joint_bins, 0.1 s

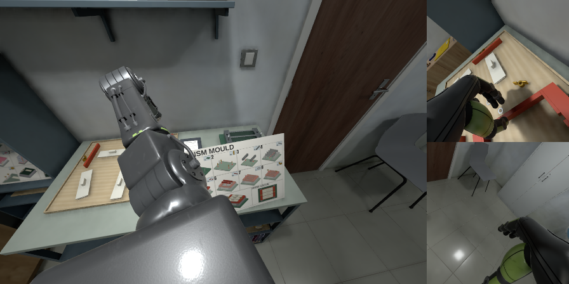R joints 128 92 -83 125 -85 97 -147, 329 -378 1211, 0 0 -100, 100 1 0, 96, tips 15 -12 123, 21 106 124, 4 106 125, -13 107 122, -28 104 102. L joints 37 107 -111 67 104 -52 124, -72 771 868, -1 0 -100, 96 -27 -1, 22, tips 15 -28 124, 23 -65 126, 7 -65 125, -10 -40 66, -21 -39 60. Torso joints 459. Base. Head 66 43. Camera 53 77 1433, 30 67 -68, 91 -41 0

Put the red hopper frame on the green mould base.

128 128 128 128 128 128 128 255 128 128 128 128 128 128 128 128 128 128 128 128 128 128 128 129 125 125 125 131 129 127 59 128 128 128 128 128 128 128 128 128 128 128 128 128 128 128 128 128 128 128 128 128
